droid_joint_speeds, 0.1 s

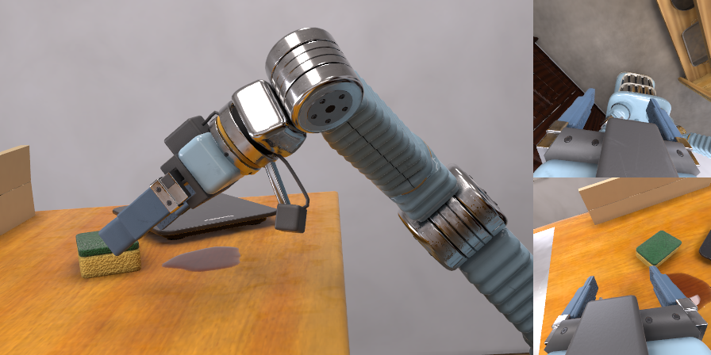R joints 1 35 44 38 -99 95 56, 642 -375 988, 46 -68 -57, -83 -55 0, 94. L joints -30 13 -7 59 -19 115 16, 425 203 948, 0 0 -100, 0 -100 0, 94. Torso joints 241. Camera 1046 302 1146, -64 -76 -16, -76 65 -8

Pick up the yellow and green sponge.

[0.14, 0.16, -0.05, -0.05, 0.03, -0.23, 0.04, 0.00, 0.00, 0.00, 0.00, 0.00, 0.00, 0.00, 0.00, 0.00, 0.000]
